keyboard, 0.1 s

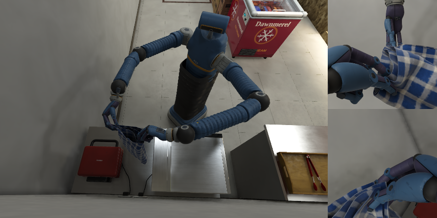R -251 782 312, 46 28 -84, -89 9 -45, 3, tips 13 28 144, 24 45 143, 6 47 143, -11 43 138. L -114 786 236, -69 66 -30, 71 52 -47, 0, tips 18 -38 144, 25 -51 143, 5 -42 142, -10 -35 58. Camera 2267, 0 88 48, 100 0 0

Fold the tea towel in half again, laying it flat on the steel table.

R> a6 f15 s6 x3 L> a3 f15 q2 j1
